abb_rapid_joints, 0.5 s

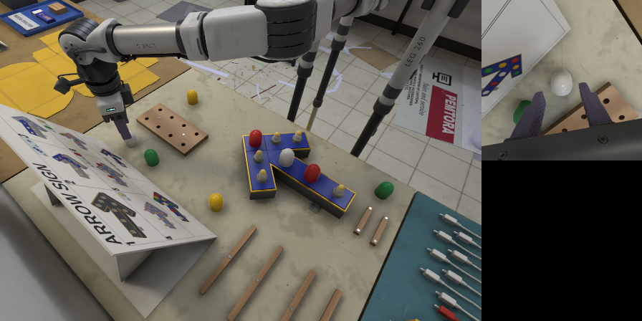R joints -4 94 103 67 81 80 -33, 799 -304 64, 0 0 -100, -49 -87 0, 47. Torso joints 647. Base. Camera 977 205 548, -48 -36 -80, -64 77 4
MoveAbsJ [-4.2,94.4,103.3,67.4,80.5,79.7,-32.6], vmax, fine, tool0;
g_MoveTo 46.7;
Set_torso [646.6];
Set_base [0.0,0.0,0.0];

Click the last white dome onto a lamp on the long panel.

MoveAbsJ [-3.6,91.2,105.3,66.2,82.5,76.7,-32.4], vmax, fine, tool0;
